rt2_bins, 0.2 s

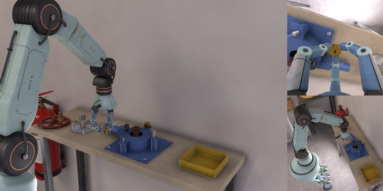R 412 25 76, 0 -1 -100, 22 97 0, 21, tips 0 -18 145, 17 9 146, -16 10 146. Base. Camera -453 -739 606, 78 53 -32, 56 -83 0

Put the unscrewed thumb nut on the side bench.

0 130 146 117 128 128 55 243 128 128 128 128 128 128 128 128 128 128 128 128
